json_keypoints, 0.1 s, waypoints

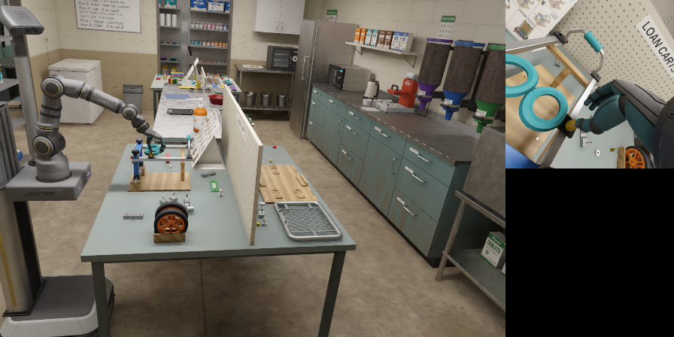R 514 22 210, 0 1 -100, 100 1 0, 27, tips 13 19 104, 18 59 105, 3 60 105. Base. Camera 651 -1655 831, 18 90 -38, 98 -17 8
{"arm": {"points": [514.2, 20.9, 330.4, 490.6, 21.5, 210.4, 538.1, 21.8, 210.4], "thumb": [13.0, 19.5, 104.3], "index": [17.8, 59.4, 105.3], "middle": [3.3, 59.7, 105.1]}, "base": [0.0, 0.0, 0.000]}

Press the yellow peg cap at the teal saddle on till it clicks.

{"arm": {"points": [513.5, 21.3, 317.4, 489.7, 21.1, 197.4, 537.2, 20.8, 197.4], "thumb": [12.0, 18.4, 104.4], "index": [17.7, 59.4, 105.3], "middle": [3.4, 59.0, 105.1]}, "base": [-0.9, 0.0, 0.000]}
